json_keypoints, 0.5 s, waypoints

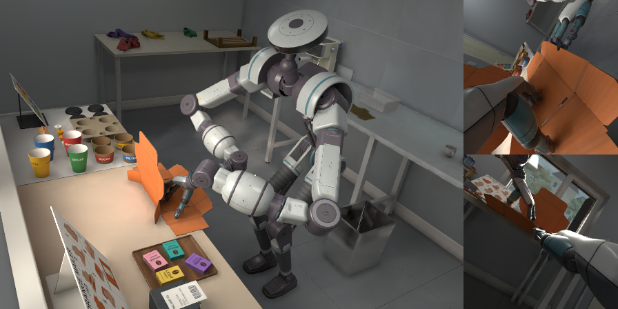R 493 -90 688, 65 -2 -76, 76 -3 65, 0, tips 84 118 99, 33 100 130, 7 103 138. L 699 81 774, 43 -4 -90, 2 100 -3, 95, tips 22 -1 154, 29 -116 155, 6 -116 154. Base. Camera 1297 1310 1784, -50 -72 -48, -85 52 11
{"right": {"points": [414.2, -87.4, 779.3, 484.9, -89.5, 681.9, 500.1, -90.0, 694.9], "thumb": [83.6, 117.8, 98.6], "index": [33.3, 100.4, 130.0], "middle": [6.7, 103.3, 138.0]}, "left": {"points": [647.5, 85.6, 882.1, 700.7, 138.6, 772.3, 697.9, 24.0, 775.5], "thumb": [21.5, -0.5, 153.6], "index": [29.4, -115.5, 154.7], "middle": [6.0, -115.7, 154.2]}, "base": [0.0, 0.0, 0.000]}

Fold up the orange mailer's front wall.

{"right": {"points": [460.1, -89.4, 860.6, 491.6, -89.8, 744.4, 510.4, -90.6, 751.2], "thumb": [82.8, 118.4, 98.2], "index": [33.4, 101.0, 129.8], "middle": [6.6, 105.5, 136.9]}, "left": {"points": [648.5, 83.1, 867.9, 701.1, 139.1, 759.4, 697.6, 24.5, 759.1], "thumb": [22.3, -0.9, 153.2], "index": [36.5, -117.6, 154.6], "middle": [5.9, -114.9, 154.5]}, "base": [0.2, 0.1, 0.000]}
